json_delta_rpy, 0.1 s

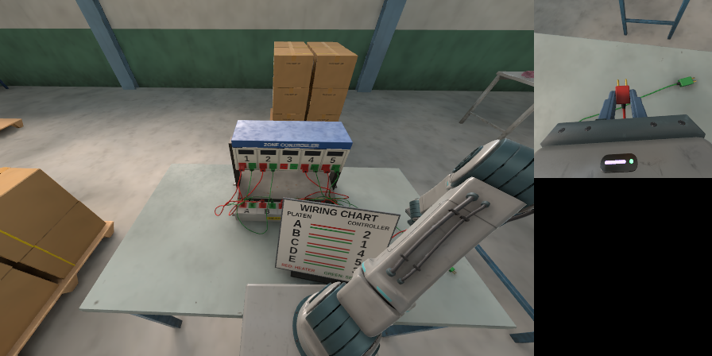R 409 -494 98, 24 -58 -78, -96 -28 -8, 24. Base. Camera 5 151 767, 71 1 -70, 1 -100 0

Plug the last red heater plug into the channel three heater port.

{"arm": {"position": {"x": 15.3, "y": 11.8, "z": 14.7}, "rotation": {"roll": -0.5, "pitch": -1.9, "yaw": -0.1}, "grip": 0.00}}
